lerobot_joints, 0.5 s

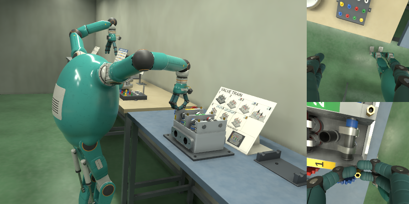R joints 88 122 -82 121 107 -82 -164, 282 -480 1034, 1 0 -100, -100 -2 -1, 2, tips 0 -11 129, 12 7 129, -12 10 130. L joints 165 97 -130 94 -60 111 -68, 337 429 1255, 0 0 -100, 0 -100 0, 126, tips 0 75 145, 12 -74 147, -12 -74 147. Torso joints 484. Base. Camera -638 -1468 1400, 58 77 -24, 81 -59 7
{"right_j1.pos": 87.6, "right_j2.pos": 121.6, "right_j3.pos": -82.2, "right_j4.pos": 120.9, "right_j5.pos": 107.3, "right_j6.pos": -81.6, "right_j7.pos": -163.7, "right_grip.pos": 2, "right_thumb_x.pos": 0.0, "right_thumb_y.pos": -11.1, "right_thumb_z.pos": 129.1, "right_index_x.pos": 11.5, "right_index_y.pos": 6.7, "right_index_z.pos": 129.3, "right_middle_x.pos": -11.5, "right_middle_y.pos": 9.6, "right_middle_z.pos": 130.4, "left_j1.pos": 165.4, "left_j2.pos": 97.2, "left_j3.pos": -130.1, "left_j4.pos": 93.9, "left_j5.pos": -60.0, "left_j6.pos": 110.7, "left_j7.pos": -67.7, "left_grip.pos": 100, "left_thumb_x.pos": 0.0, "left_thumb_y.pos": 75.1, "left_thumb_z.pos": 145.5, "left_index_x.pos": 11.5, "left_index_y.pos": -74.0, "left_index_z.pos": 146.6, "left_middle_x.pos": -11.5, "left_middle_y.pos": -74.0, "left_middle_z.pos": 146.5, "t1.pos": 483.8, "forward.pos": 0.0, "left.pos": 0.0, "turn_left.pos": 0.0}

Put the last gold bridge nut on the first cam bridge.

{"right_j1.pos": 83.4, "right_j2.pos": 122.1, "right_j3.pos": -78.3, "right_j4.pos": 121.7, "right_j5.pos": 108.1, "right_j6.pos": -80.9, "right_j7.pos": -112.3, "right_grip.pos": 0, "right_thumb_x.pos": 0.0, "right_thumb_y.pos": -10.0, "right_thumb_z.pos": 127.4, "right_index_x.pos": 11.5, "right_index_y.pos": 5.7, "right_index_z.pos": 129.3, "right_middle_x.pos": -11.5, "right_middle_y.pos": 5.2, "right_middle_z.pos": 128.5, "left_j1.pos": 165.3, "left_j2.pos": 97.2, "left_j3.pos": -130.1, "left_j4.pos": 93.9, "left_j5.pos": -60.0, "left_j6.pos": 110.6, "left_j7.pos": -67.7, "left_grip.pos": 100, "left_thumb_x.pos": 0.0, "left_thumb_y.pos": 75.1, "left_thumb_z.pos": 145.4, "left_index_x.pos": 11.5, "left_index_y.pos": -74.1, "left_index_z.pos": 146.5, "left_middle_x.pos": -11.5, "left_middle_y.pos": -74.1, "left_middle_z.pos": 146.5, "t1.pos": 483.9, "forward.pos": 0.0, "left.pos": 0.0, "turn_left.pos": 0.0}
